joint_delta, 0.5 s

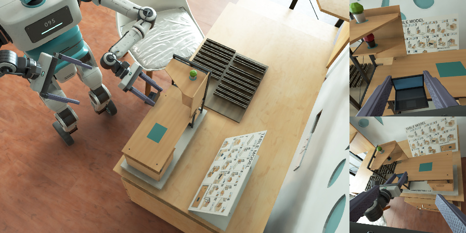R joints 99 48 -65 104 103 -71 -131, 506 -74 503, 38 64 -66, 34 -77 -54, 128. L joints 74 32 -85 108 15 -99 -86, 612 190 279, 80 35 -49, 40 -92 1, 69. Torso joints 381. Base. Camera 1194 -263 1457, -33 33 -88, 66 75 3

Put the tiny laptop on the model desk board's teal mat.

R500500500500501500499500 L537306514138525685406497 B500500500
